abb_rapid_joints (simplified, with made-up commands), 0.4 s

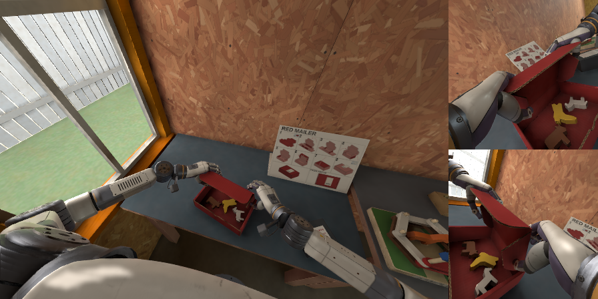R joints 24 41 -69 117 -16 -32 77, 449 -3 152, 29 48 -83, 80 36 49, 51, tips 16 14 124, 21 80 125, 4 80 125, -13 81 122, -28 83 109. L joints 10 56 -36 103 118 -27 -57, 476 178 156, 14 -55 -83, -65 58 -49, 47, tips 16 -20 124, 21 -85 125, 4 -78 125, -13 -77 122, -27 -79 109. Torso joints 836. Camera 126 23 749, 67 20 -72, 28 -96 0
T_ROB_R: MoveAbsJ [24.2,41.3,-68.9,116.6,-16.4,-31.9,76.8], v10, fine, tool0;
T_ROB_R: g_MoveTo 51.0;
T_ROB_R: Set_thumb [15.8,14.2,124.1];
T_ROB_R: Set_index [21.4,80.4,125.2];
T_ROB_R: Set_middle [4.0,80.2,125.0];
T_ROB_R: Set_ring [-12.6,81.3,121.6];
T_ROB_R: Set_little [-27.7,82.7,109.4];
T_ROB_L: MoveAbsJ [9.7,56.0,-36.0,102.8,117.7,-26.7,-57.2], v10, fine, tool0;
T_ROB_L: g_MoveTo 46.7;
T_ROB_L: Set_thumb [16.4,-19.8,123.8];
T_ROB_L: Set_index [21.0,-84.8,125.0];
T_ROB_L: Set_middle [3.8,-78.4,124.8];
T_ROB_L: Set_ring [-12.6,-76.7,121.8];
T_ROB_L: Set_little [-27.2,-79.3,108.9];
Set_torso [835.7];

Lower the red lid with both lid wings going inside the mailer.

T_ROB_R: MoveAbsJ [24.0,41.1,-68.8,116.4,-16.5,-32.1,77.0], v10, fine, tool0;
T_ROB_R: g_MoveTo 52.8;
T_ROB_R: Set_thumb [18.7,12.4,125.1];
T_ROB_R: Set_index [21.2,79.9,125.6];
T_ROB_R: Set_middle [4.0,80.0,125.0];
T_ROB_R: Set_ring [-12.6,81.7,121.5];
T_ROB_R: Set_little [-27.7,82.6,109.6];
T_ROB_L: MoveAbsJ [10.5,56.0,-37.5,102.6,116.2,-26.0,-55.7], v20, fine, tool0;
T_ROB_L: g_MoveTo 46.4;
T_ROB_L: Set_thumb [14.8,-17.6,123.9];
T_ROB_L: Set_index [21.2,-79.9,125.1];
T_ROB_L: Set_middle [3.8,-78.5,124.9];
T_ROB_L: Set_ring [-12.7,-76.9,121.8];
T_ROB_L: Set_little [-27.2,-79.1,109.0];
